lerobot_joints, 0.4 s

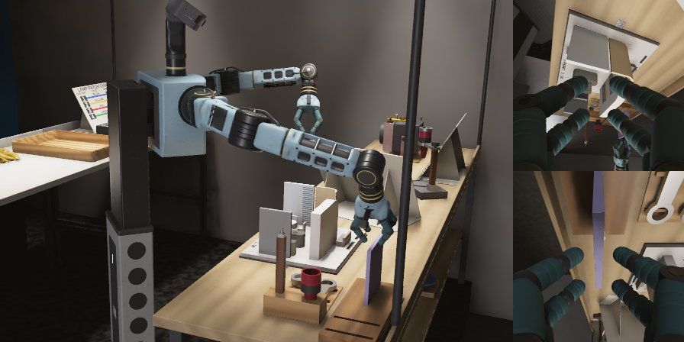R joints 95 92 -111 56 -53 74 2, 385 -641 178, 33 32 -89, -70 72 0, 26, tips 18 -21 132, 19 21 131, -19 21 131, -19 -22 131. L joints 90 22 -81 51 -67 95 6, 569 95 294, -21 -43 -88, 90 -44 0, 19, tips 19 17 131, 19 -18 131, -19 -17 131, -19 17 131. Torso joints 795. Base. Camera -507 -1963 743, 38 89 -25, 92 -39 2
{"right_j1.pos": 94.8, "right_j2.pos": 91.9, "right_j3.pos": -110.6, "right_j4.pos": 56.3, "right_j5.pos": -53.0, "right_j6.pos": 73.9, "right_j7.pos": 1.7, "right_grip.pos": 24, "right_thumb_x.pos": 18.3, "right_thumb_y.pos": -21.3, "right_thumb_z.pos": 131.6, "right_index_x.pos": 18.6, "right_index_y.pos": 21.4, "right_index_z.pos": 131.4, "right_middle_x.pos": -18.6, "right_middle_y.pos": 21.4, "right_middle_z.pos": 131.2, "right_ring_x.pos": -18.6, "right_ring_y.pos": -21.7, "right_ring_z.pos": 131.5, "left_j1.pos": 90.1, "left_j2.pos": 21.9, "left_j3.pos": -80.7, "left_j4.pos": 51.1, "left_j5.pos": -67.1, "left_j6.pos": 95.1, "left_j7.pos": 5.9, "left_grip.pos": 17, "left_thumb_x.pos": 18.7, "left_thumb_y.pos": 17.4, "left_thumb_z.pos": 130.6, "left_index_x.pos": 18.6, "left_index_y.pos": -17.6, "left_index_z.pos": 131.1, "left_middle_x.pos": -18.6, "left_middle_y.pos": -16.7, "left_middle_z.pos": 131.1, "left_ring_x.pos": -18.6, "left_ring_y.pos": 17.4, "left_ring_z.pos": 130.6, "t1.pos": 795.3, "forward.pos": 0.0, "left.pos": 0.0, "turn_left.pos": 0.0}

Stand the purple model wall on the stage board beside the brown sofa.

{"right_j1.pos": 93.3, "right_j2.pos": 90.9, "right_j3.pos": -112.0, "right_j4.pos": 56.6, "right_j5.pos": -50.9, "right_j6.pos": 71.5, "right_j7.pos": 1.3, "right_grip.pos": 24, "right_thumb_x.pos": 18.3, "right_thumb_y.pos": -21.2, "right_thumb_z.pos": 131.7, "right_index_x.pos": 18.6, "right_index_y.pos": 21.5, "right_index_z.pos": 131.3, "right_middle_x.pos": -18.6, "right_middle_y.pos": 21.5, "right_middle_z.pos": 131.2, "right_ring_x.pos": -18.6, "right_ring_y.pos": -21.6, "right_ring_z.pos": 131.5, "left_j1.pos": 90.1, "left_j2.pos": 21.8, "left_j3.pos": -80.7, "left_j4.pos": 50.9, "left_j5.pos": -67.1, "left_j6.pos": 95.2, "left_j7.pos": 5.7, "left_grip.pos": 17, "left_thumb_x.pos": 18.8, "left_thumb_y.pos": 17.4, "left_thumb_z.pos": 130.7, "left_index_x.pos": 18.6, "left_index_y.pos": -18.3, "left_index_z.pos": 131.2, "left_middle_x.pos": -18.6, "left_middle_y.pos": -17.6, "left_middle_z.pos": 131.1, "left_ring_x.pos": -18.6, "left_ring_y.pos": 17.9, "left_ring_z.pos": 130.6, "t1.pos": 795.3, "forward.pos": 0.0, "left.pos": 0.0, "turn_left.pos": 0.0}
